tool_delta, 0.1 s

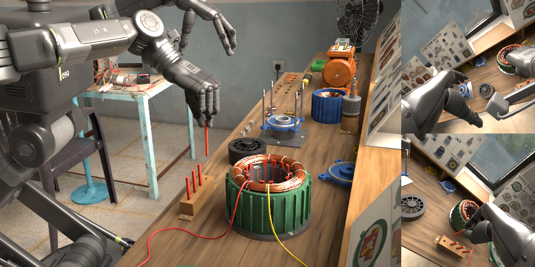R -6 312 801, 8 100 -3, 93 -9 -36, 0, tips 15 38 125, 16 52 126, 6 44 68, -10 40 61, -21 40 55. L 0 196 963, 0 100 0, -98 0 21, 96, tips 15 12 123, 21 -106 124, 4 -106 125, -13 -107 122, -28 -104 102. Base. Camera 488, -2 39 92, 100 6 0

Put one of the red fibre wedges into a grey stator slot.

R493542478500501494501t501509498i501492498m500500498r500500498l500500499 L500499500 B500500500
